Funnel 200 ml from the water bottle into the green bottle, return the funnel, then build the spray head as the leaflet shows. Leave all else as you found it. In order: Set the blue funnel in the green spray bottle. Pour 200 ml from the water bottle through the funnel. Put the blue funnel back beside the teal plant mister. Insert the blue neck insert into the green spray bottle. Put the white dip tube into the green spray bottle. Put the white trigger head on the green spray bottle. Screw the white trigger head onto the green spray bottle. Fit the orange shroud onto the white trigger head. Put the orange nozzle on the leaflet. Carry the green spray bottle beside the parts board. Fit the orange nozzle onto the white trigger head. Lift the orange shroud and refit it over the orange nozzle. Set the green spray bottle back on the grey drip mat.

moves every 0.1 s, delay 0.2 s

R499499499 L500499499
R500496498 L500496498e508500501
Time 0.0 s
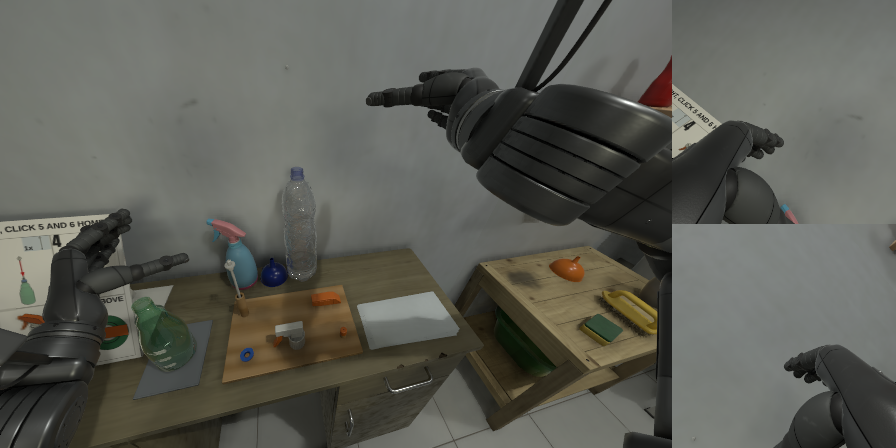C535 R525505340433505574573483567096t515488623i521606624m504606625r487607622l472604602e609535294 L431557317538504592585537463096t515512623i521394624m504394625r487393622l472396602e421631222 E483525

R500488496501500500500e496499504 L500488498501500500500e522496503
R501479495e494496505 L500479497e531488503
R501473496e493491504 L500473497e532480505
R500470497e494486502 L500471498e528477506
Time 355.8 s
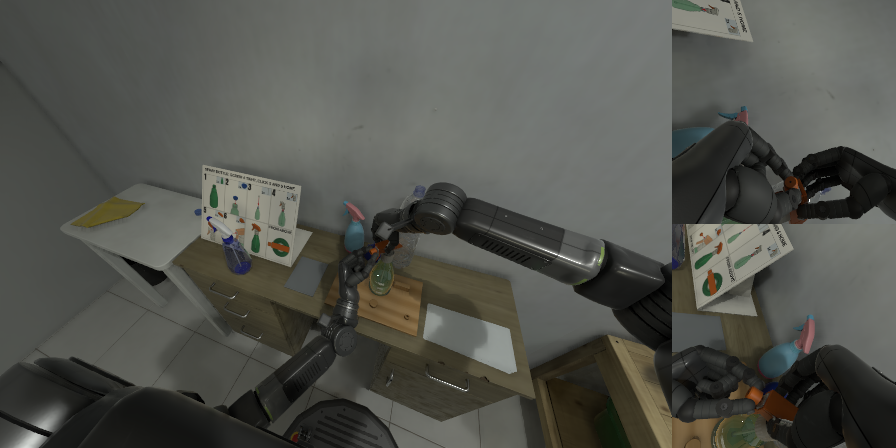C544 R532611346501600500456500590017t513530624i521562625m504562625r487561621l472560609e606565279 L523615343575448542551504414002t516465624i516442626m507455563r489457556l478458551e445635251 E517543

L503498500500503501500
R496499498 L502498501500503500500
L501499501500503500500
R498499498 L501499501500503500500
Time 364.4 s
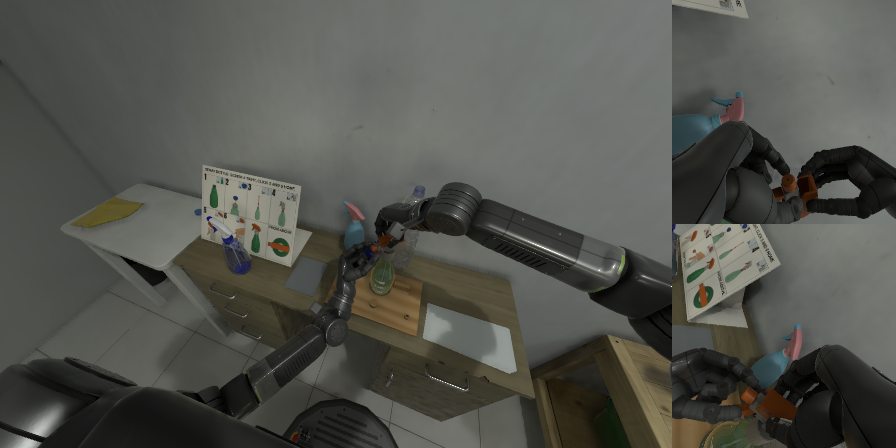C544 R534607348496600508454491588017t515530625i523563625m504561624r487559621l472560609e610566276 L524615345580449530538505408013t515473624i515433626m507457574r490460566l479461560e439634259 E517543

hold
R501498498501500502500
R502497497503499504500
R503497496507499505500
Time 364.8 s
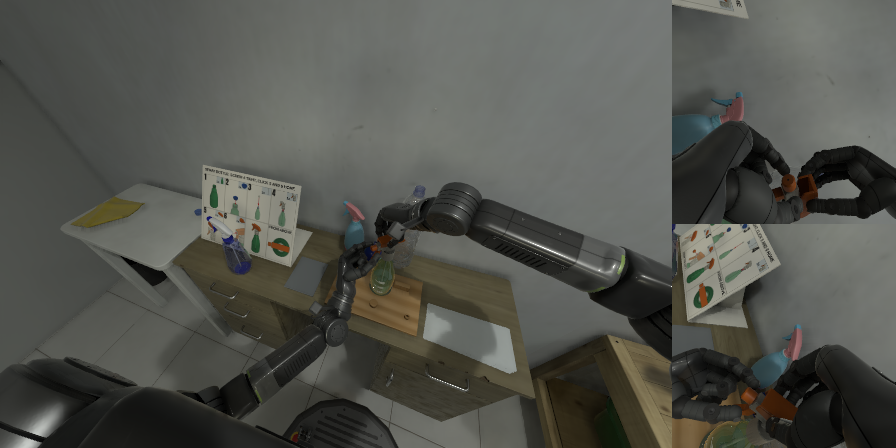C544 R534607348495600509454490588017t515530625i523563625m504561624r487560621l472560609e610566275 L524615345580449530538505408013t515473624i515433626m507457574r490460566l479461560e439634259 E517543

R504498495511500505500
R503500495509500503500
R501502497
R499502500
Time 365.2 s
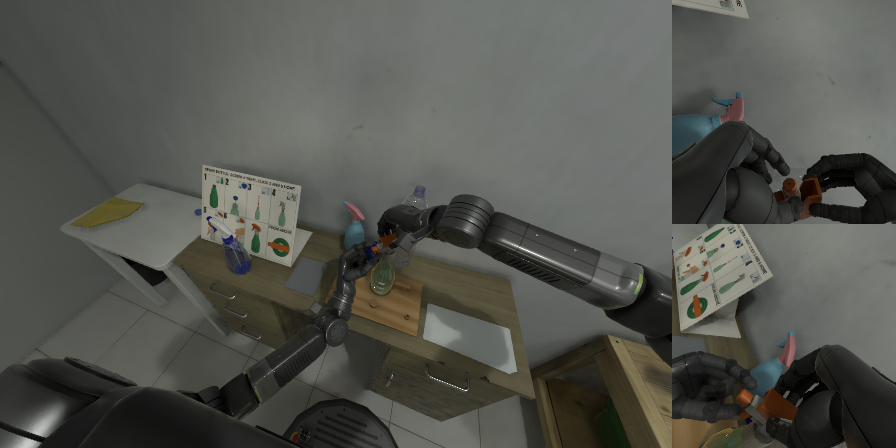C544 R535606347489597520455478586017t515530625i523563625m504561625r487560621l472560609e615570270 L524615345580449530538505408013t515473624i515433626m507457574r490460566l479461560e439634259 E517543

R499501502
R499500502
R499499502499500500500
R498500503494500498500
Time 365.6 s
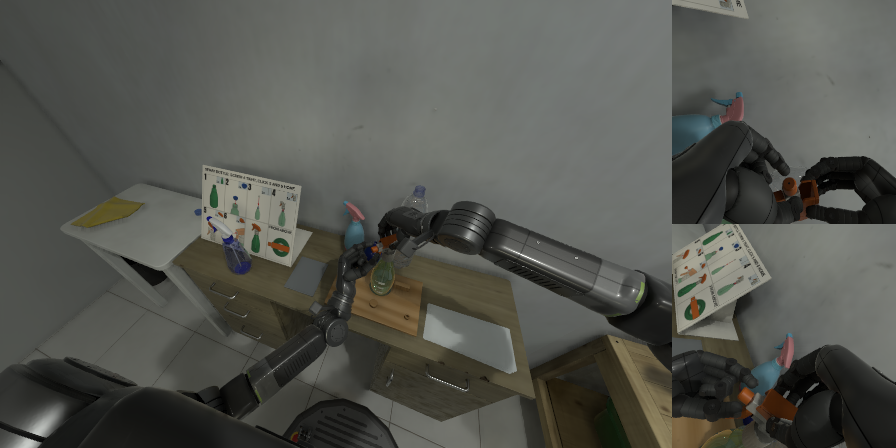C544 R535607347489597520455477586017t515530625i523563625m504561625r487560621l472560609e615570270 L524615345580449530538505408013t515473624i515433626m507457574r490460566l479461560e439634259 E517543

R498500505487500495500
R497501506483500493500i497480492
R497502505483500494500
R498503503489500496500
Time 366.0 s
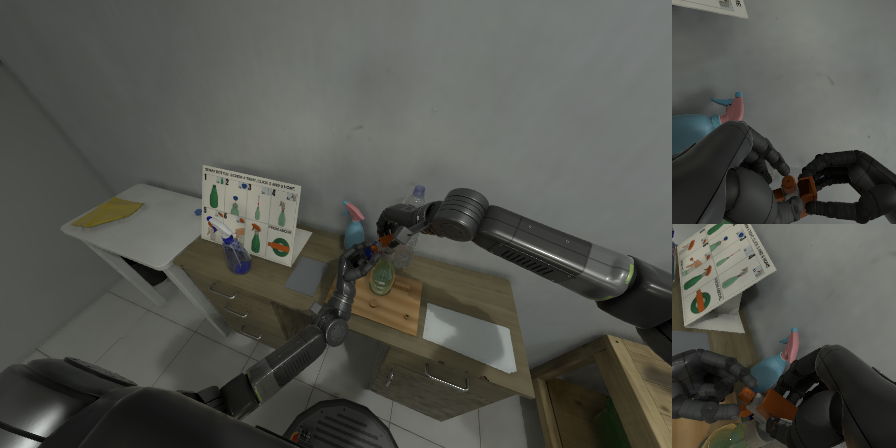C544 R534607349493599509454489588017t515530625i523563625m504561624r487560621l472560609e612567273 L524615345580449530538505408013t515473624i515433626m507457574r490460566l479461560e439634259 E517543

R501500499504500501500
R502500497508500503500
hold
hold
